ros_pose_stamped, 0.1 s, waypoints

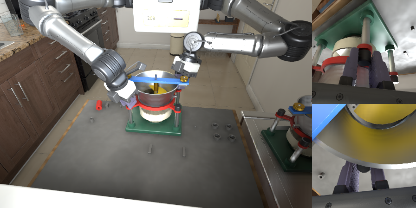R 477 -97 147, -30 18 -94, 50 86 1, 21. L 338 81 147, 24 -24 -94, 71 71 0, 21. Base. Camera 1001 64 549, -79 -9 -61, -12 99 0
right_pose: {position: {x: 0.4771, y: -0.0968, z: 0.1467}, orientation: {x: -0.255, y: -0.950, z: -0.049, w: 0.171}}
right_gripper: {position: 0.0208}
left_pose: {position: {x: 0.3380, y: 0.0809, z: 0.1467}, orientation: {x: 0.377, y: 0.910, z: -0.068, w: 0.160}}
left_gripper: {position: 0.0208}
base: {forward: 0.0000, left: 0.0000, turn_left: 0.000}

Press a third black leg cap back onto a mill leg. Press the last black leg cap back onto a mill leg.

right_pose: {position: {x: 0.4757, y: -0.0956, z: 0.1375}, orientation: {x: -0.255, y: -0.952, z: -0.046, w: 0.165}}
right_gripper: {position: 0.0000}
left_pose: {position: {x: 0.3391, y: 0.0804, z: 0.1364}, orientation: {x: 0.378, y: 0.909, z: -0.067, w: 0.160}}
left_gripper: {position: 0.0004}
base: {forward: 0.0004, left: 0.0001, turn_left: 0.000}
